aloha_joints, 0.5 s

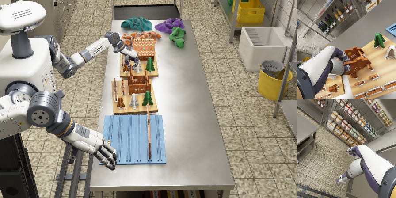R joints 52 117 -26 108 113 -74 5, 365 -507 1430, 0 0 -100, 100 0 0, 96, tips 15 -12 123, 21 106 124, 4 106 125, -13 107 122, -28 104 102. L joints 2 41 39 77 51 -74 -34, 441 660 1030, 1 1 -100, -100 -9 -1, 3, tips 15 -37 124, 24 -55 126, 6 -55 125, -11 -43 56, -21 -40 52. Torso joints 898. Base. Camera 511 -1254 2189, 1 81 -59, 100 -1 1
[0.041, 0.723, 0.679, 1.352, 0.888, -1.289, -0.592, 0.04, 0.015, -0.037, 0.124, 0.024, -0.055, 0.126, 0.006, -0.055, 0.125, -0.011, -0.043, 0.056, -0.021, -0.040, 0.052, 0.910, 2.047, -0.462, 1.891, 1.970, -1.287, 0.089, 1.00, 0.015, -0.012, 0.123, 0.021, 0.106, 0.124, 0.004, 0.106, 0.125, -0.013, 0.107, 0.122, -0.028, 0.104, 0.102, 0.898, 0.000, 0.000, 0.000]

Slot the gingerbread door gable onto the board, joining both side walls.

[0.041, 0.719, 0.676, 1.330, 0.895, -1.273, -0.618, 0.00, 0.018, -0.049, 0.121, 0.023, -0.049, 0.124, 0.005, -0.050, 0.123, -0.010, -0.043, 0.056, -0.021, -0.041, 0.052, 0.911, 2.047, -0.462, 1.890, 1.971, -1.287, 0.089, 1.00, 0.015, -0.012, 0.123, 0.021, 0.106, 0.124, 0.004, 0.106, 0.125, -0.013, 0.107, 0.122, -0.028, 0.104, 0.102, 0.898, 0.000, 0.000, 0.000]
